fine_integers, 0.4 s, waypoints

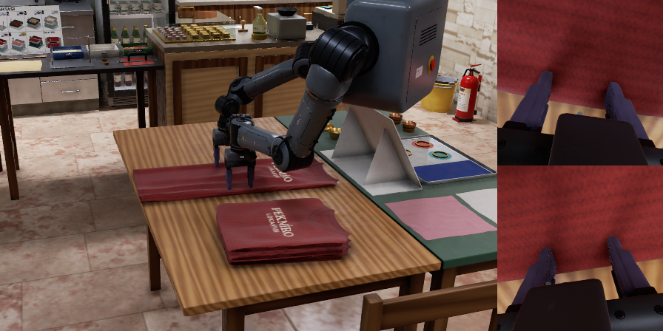R 624 -169 28, 0 0 -100, 69 73 0, 62. L 479 -31 29, 0 0 -100, -68 -73 0, 62. Base. Camera -530 1552 887, 48 -78 -39, -85 -53 2
62377,-16855,2847,11600,29171,40,6186,47883,-3103,2916,-29195,11562,28,6237,0,0,0

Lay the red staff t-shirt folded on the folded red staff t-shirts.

62419,-16852,1731,11593,29174,38,6186,47905,-3116,1754,-29190,11566,22,6237,-2,1,0
